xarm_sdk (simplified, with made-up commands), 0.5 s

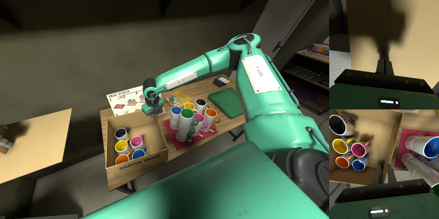R 519 -121 294, 0 -1 -100, 30 -95 1, 17. L 557 514 358, -1 0 -100, 2 -100 0, 2. Base. Head -22 48. Camera 129 -28 804, 62 -25 -75, -37 -93 0
right.set_servo_cartesian([519.4, -121.1, 293.7, 179.6, 0.0, 17.7])
right.set_gripper_position(132)
left.set_servo_cartesian([557.1, 513.7, 357.6, 180.0, 0.5, 1.4])
left.set_gripper_position(17)
base.move(0.0, 0.0, 0.0)
head.move(-22.0, 48.0)

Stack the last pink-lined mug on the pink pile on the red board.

right.set_servo_cartesian([535.4, -49.5, 268.8, 179.9, 0.0, 39.3])
left.set_servo_cartesian([557.0, 513.5, 358.1, 179.9, 0.5, 1.4])
left.set_gripper_position(0)
base.move(0.0, 0.1, 0.0)
